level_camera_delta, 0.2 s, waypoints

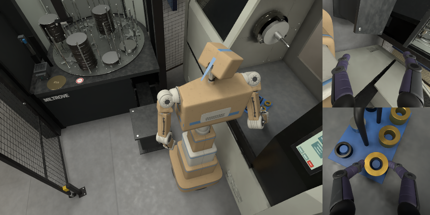R 763 1565 993, 25 80 55, 91 0 -42, 50, tips 0 -34 145, 0 33 146. L -49 1658 892, -7 60 80, -53 -70 48, 126, tips 0 75 146, 0 -74 147. Base. Camera 2433, -5 82 57, 100 6 0

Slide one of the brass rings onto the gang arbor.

R500486500500500500485t500536486i500449475 L500500500500500500500
